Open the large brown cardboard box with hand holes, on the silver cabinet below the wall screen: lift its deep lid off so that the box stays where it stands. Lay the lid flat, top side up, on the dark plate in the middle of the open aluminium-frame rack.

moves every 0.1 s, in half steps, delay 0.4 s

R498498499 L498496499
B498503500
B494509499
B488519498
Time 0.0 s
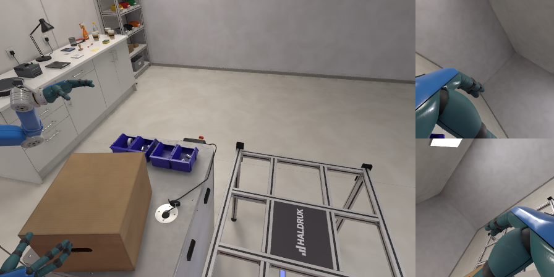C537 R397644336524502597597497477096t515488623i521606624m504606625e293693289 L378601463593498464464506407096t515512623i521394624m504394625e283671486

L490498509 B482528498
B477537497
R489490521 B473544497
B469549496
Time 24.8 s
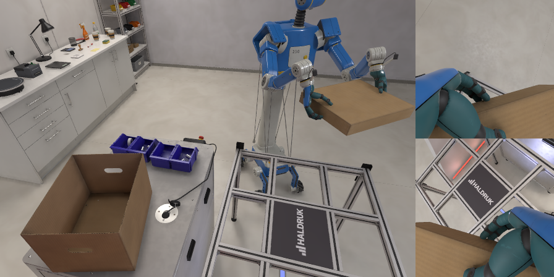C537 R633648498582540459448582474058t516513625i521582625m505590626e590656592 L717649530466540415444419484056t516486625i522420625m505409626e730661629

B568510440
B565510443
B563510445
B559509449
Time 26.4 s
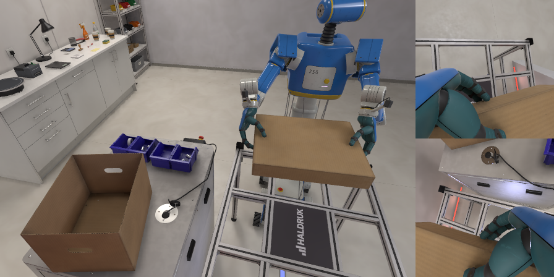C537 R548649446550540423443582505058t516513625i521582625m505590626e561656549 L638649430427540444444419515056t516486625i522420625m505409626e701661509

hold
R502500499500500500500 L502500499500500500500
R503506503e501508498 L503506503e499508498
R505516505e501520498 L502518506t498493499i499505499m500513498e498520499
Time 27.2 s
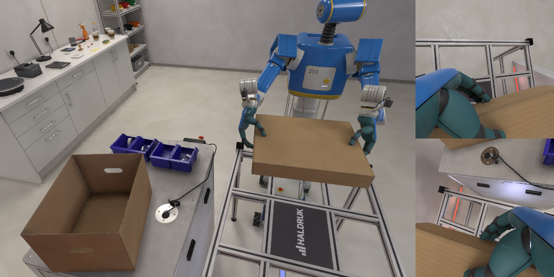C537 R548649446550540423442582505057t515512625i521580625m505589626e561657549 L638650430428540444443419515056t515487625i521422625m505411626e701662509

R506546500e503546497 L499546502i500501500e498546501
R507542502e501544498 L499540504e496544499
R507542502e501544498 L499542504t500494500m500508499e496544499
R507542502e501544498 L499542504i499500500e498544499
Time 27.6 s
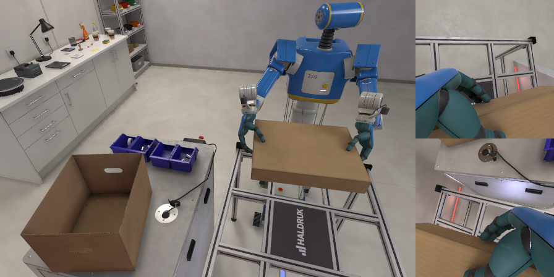C537 R548658447550540423443582505057t515512625i521580625m505589626e561665549 L639658430427540444444419515056t515488624i521423625m505412625e701670509

R506542500e503544497 L499542502i499501500m500509499e498544499
R504542501e503544497 L499542502e496542499
R504538501e503540495 L499536502t499493499i500502500m500510499e495538497
R506540500e501542498 L499540502e498540499
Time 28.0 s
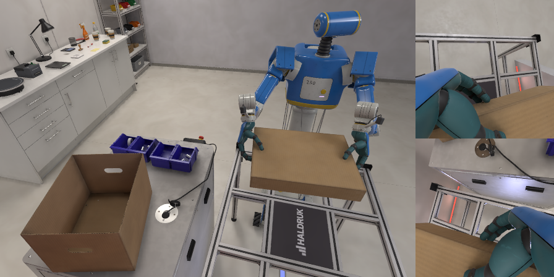C537 R548668447550540423443582505057t515512625i521580625m505589626e561675549 L639668431427540444444419515056t515488625i521423625m505412625e701680509

R506540500e501542498 L499538502e498540499
R504540501e501542498 L499540504m500509499e496542499
R504540501e501542498 L499538504e496542499
R505542503e501544498 L499540502t499494500i500501500e496542499
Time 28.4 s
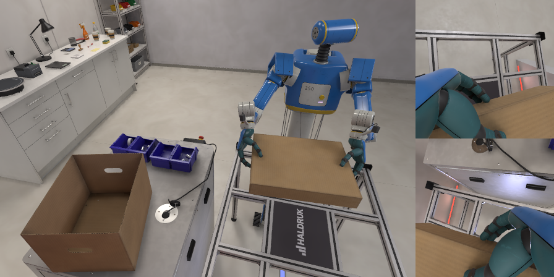C537 R548678447550540423443582505057t515512625i521580625m505589626e561686549 L639679430427540444444419515056t516488625i521422625m505411625e701692509

R505540503t499508499m499490498e501542498 L499538502m500508499e497540497
R504532501e500538494 L499530502t500495500e497536495
R506518500e500526494 L499518502e495526495
hold
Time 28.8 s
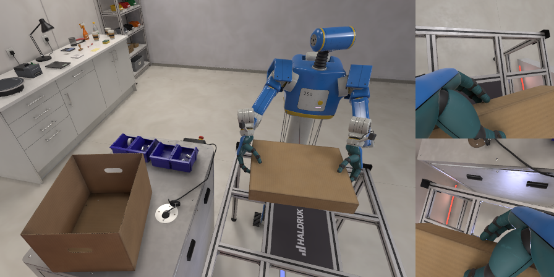C537 R548686447550540423443582505057t515512625i521580625m505589626e561693549 L639687431428540444443419515056t515488624i521422625m504411625e701699509

Lt499494500
R505496503
hold
Lm500509499
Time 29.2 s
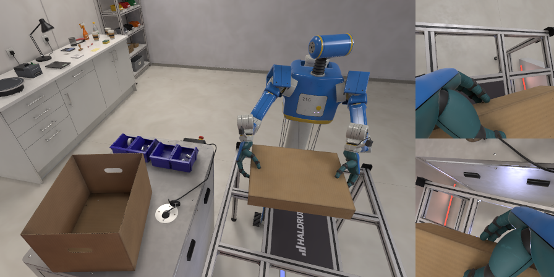C537 R548694447550540423443582505057t516512624i521580625m504588625e561701549 L639694430428540444443419515056t516488624i521422625m504411625e701706509

Lt499493499
R510506497 L501506498
R517518493500502500500 L508520490500502500500
R527538487 L519538476500504500500
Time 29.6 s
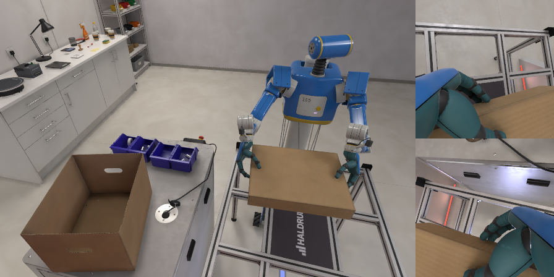C537 R548693447550540423442582505057t516512624i521580625m504588625e561701549 L639694431428540444443419515056t516488625i521422625m504411625e701706509

R536558478500504500500 L526558466501506502500t499495500m500508499
R542576472500506500500 L532574456501506502500
R548590471500506500500 L535588451500506500500t499496500i499500500
R546596471498506501500 L535596453498506501500t499495500e526520512
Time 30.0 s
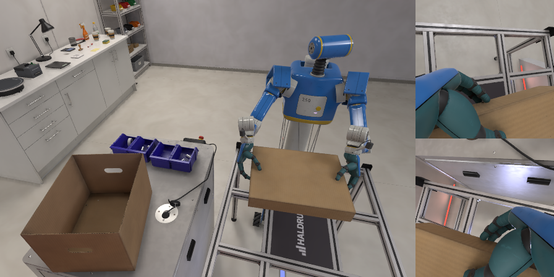C537 R550696446549540422442582505057t516512624i521580625m504588625e562702549 L640697429427540445443419515056t516488624i521422625m504411625e702707509

R543604474 L531602461499506502500i500501500e522520513
R538606478500504500500 L527606468t499494500m500509499e514518513
R532610481 L522608474500502500500t499493500i500502500
R526612483 L517612479
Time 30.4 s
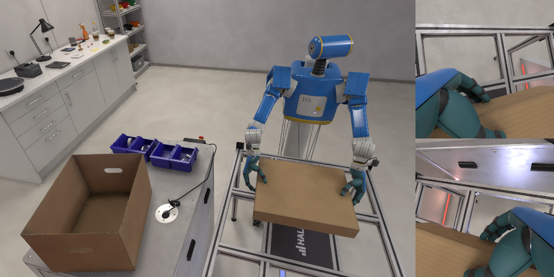C537 R557712440546540421443581508057t516512624i521580625m504589625e567708549 L646713420425541448444419517056t516488624i521422625m504411625e706711511

R521614486 L511612487
R516610492 L506608492t499494499
R512596497 L503594497
R510578499 L500578500
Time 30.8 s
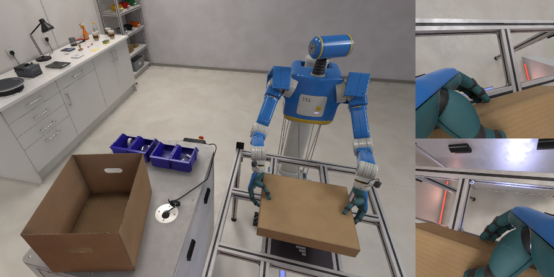C537 R563734435544540420443581509057t516512624i521580625m504589625e574715551 L652735413424540450445419519056t516488625i521422625m504411625e710715514

R508562500 L499560502t499495500i500501500
R506546500 L497544503m500508499
R504532501 L495530503t499496500i501500500
R504520501 L495520503
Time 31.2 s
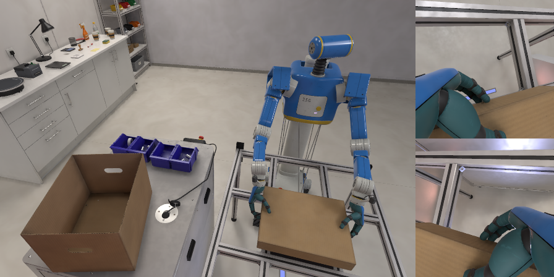C537 R565755433544540420443581509057t516512624i521580625m504589625e578718551 L654756410424540450445419519056t516488624i521422625m504411625e708718517

R504512501 L497514505t499494500m500509499
R507510502 L497512503t498491500i499502500
R506510500 Lt497489499m500508499
Rt497509499m501492499 Lt497488499
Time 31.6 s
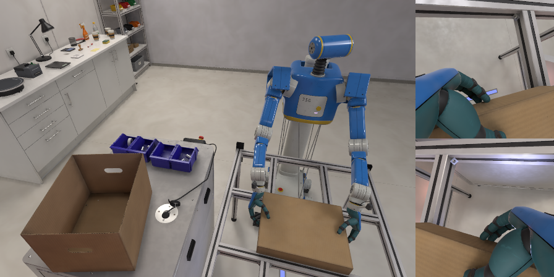C537 R565764433544540420443581509057t516512624i521580625m504589625e580718551 L654764410424540449445419519057t516489624i521422625m505412625e706719518

hold
Lt497488499
Rt497507500m500495500 Lt497491500m500505500
R504508501t499502500i500499500m500498500 L497508503t499497500i500501500m500502500
R502508501t500499500i500501500m500501500 L499508502t500501500i500499500m500499500
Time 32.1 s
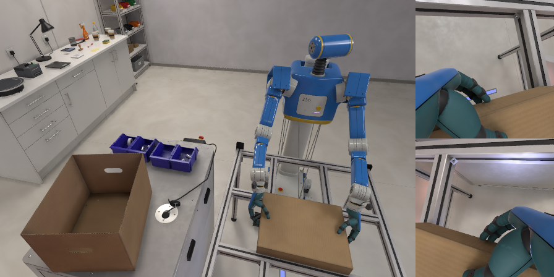C537 R565765433544539419443581508058t517511624i521579625m505587625e580717550 L654765410423539449445419520057t517491624i521423625m505414625e706719518

R501508502t500497500i500504500m500503500 L501508502t500503500i500496500m500497500
R497504503t499496500i500506500m500506500 L504504501t499504500i500494500m500494500
R489502505t498487500i500518500m500512500 L510502497t498513500i500480500m500488500
R481498507500500500500t497493500i500509500m500503500 L520496497t497507500i500489500m499497500
R470486512t498483498i500516500m500511500 L532484496t497516497i500483499m499488500
R461468518m500509500 L541468498t499511498i500490499m499489500
R466442528t500491499e469508523 L541444508t500508499m500489500e542504501
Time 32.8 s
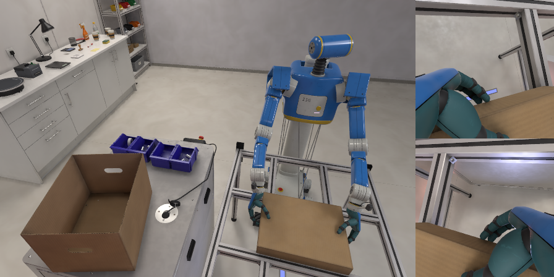C537 R565765433544540420443582509067t517505624i521584625m505592625e580718551 L654766410423540449445419519067t518496624i521418626m505410625e706719518

R475420538i500504499 L541420520i500494499
R492410554 L534408543
R504408569 L529408563
R514418585 L528420582
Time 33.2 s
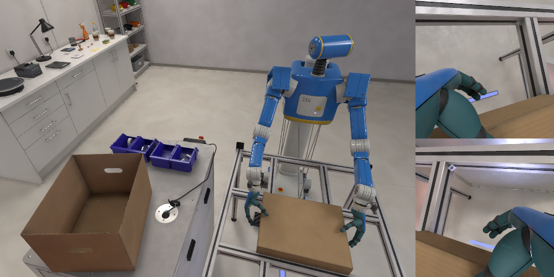C537 R559763435544540420443582509096t515490623i522601625m504602625e577718552 L660764409424540450445419519096t515511623i522400625m504398626e709719518

R520430592 L525430588
R522450583 L521450581
R519466565 L515466566e533518531
R510484537 L508482539501502502500e521508517
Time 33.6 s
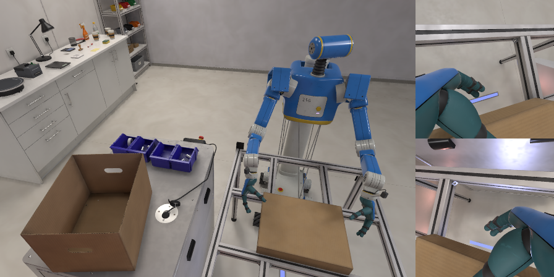C537 R557747445544540419443581509096t515488623i522605624m504606625e572723561 L667747416424540449444419519096t516513623i522394624m504394625e720723522

R504494514
hold
L500500500
hold
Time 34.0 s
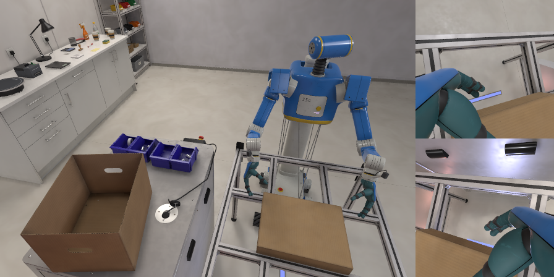C537 R561736462544540419443581509096t515488623i522605624m504606625e572731573 L672736433424540449444419519096t516513623i522394624m504394625e729729531

hold
hold
R499496502
hold
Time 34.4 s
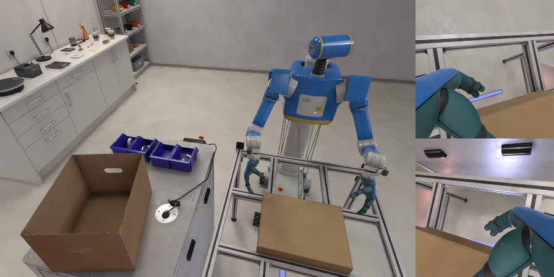C537 R561736463544540420443582509096t515488623i522605624m504606625e572731573 L672736434423540450445419519096t516513623i522394624m504394625e729729531

L499496502
L499496502
hold
R499498502
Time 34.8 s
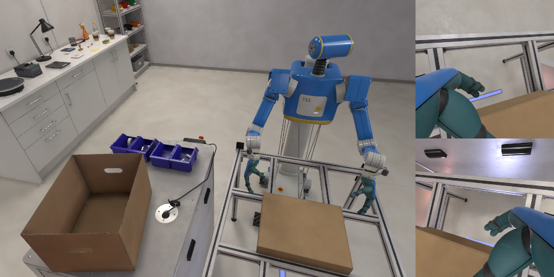C537 R561736463544540420443582509096t515488623i522605624m504606625e572731573 L672736434423540450445419519096t516513623i522394624m504394625e729729531

hold
hold
hold
hold
hold
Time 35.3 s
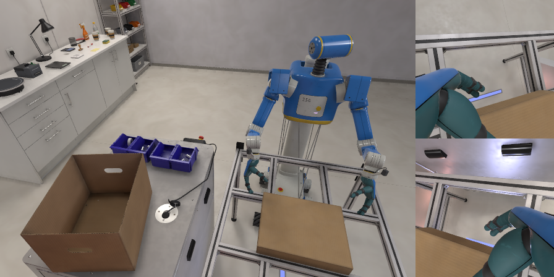C537 R561736463544540420443582509096t515488623i522605624m504606625e571731573 L671736434423540450445419519096t516513623i522394624m504394625e729729531

hold
hold
hold
hold
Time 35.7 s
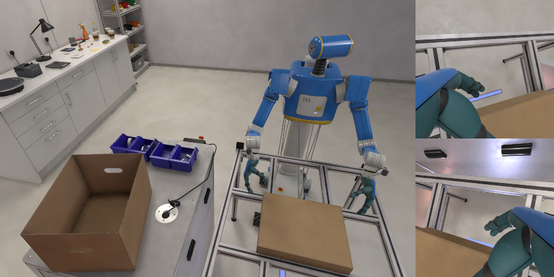C537 R560736463544540420443582509096t515488623i522605624m504606625e571731573 L671736434423540450445419519096t516513623i522394624m504394625e729729531

hold
hold
hold
hold
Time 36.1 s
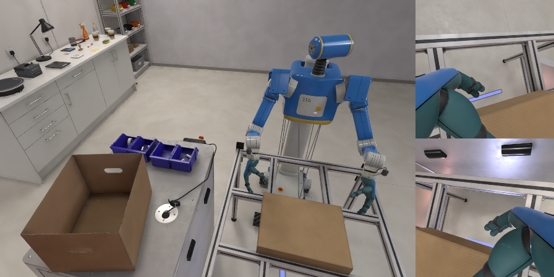C537 R560736463544540420443582509096t515488623i522605624m504606625e571731573 L671736434423540450445419519096t516513623i522394624m504394625e729729531

done
